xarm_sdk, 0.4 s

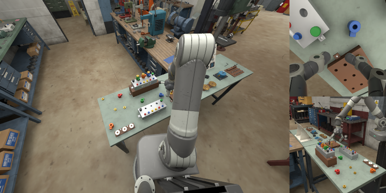R 571 -122 136, 4 -2 -100, 96 -29 4, 29, tips 0 -27 175, 30 111 168, 0 25 178, -30 113 166. Base. Camera 14 150 866, 59 -6 -81, -9 -100 0
arm.set_servo_cartesian([570.7, -121.9, 135.7, 177.5, 0.2, 73.4])
arm.set_gripper_position(165)
arm.move_thumb(0.0, -27.4, 175.1)
arm.move_index(30.3, 111.1, 167.8)
arm.move_middle(0.0, 25.4, 177.7)
arm.move_ring(-30.3, 113.0, 166.4)
base.move(0.0, 0.0, 0.0)

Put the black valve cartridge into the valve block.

arm.set_servo_cartesian([628.0, -211.2, 134.7, 177.5, 0.1, 99.4])
arm.set_gripper_position(178)
arm.move_thumb(0.0, -28.0, 175.2)
arm.move_index(30.3, 124.0, 157.4)
arm.move_middle(0.0, 25.9, 177.8)
arm.move_ring(-30.3, 123.6, 157.4)
base.move(-0.1, 0.0, 0.0)
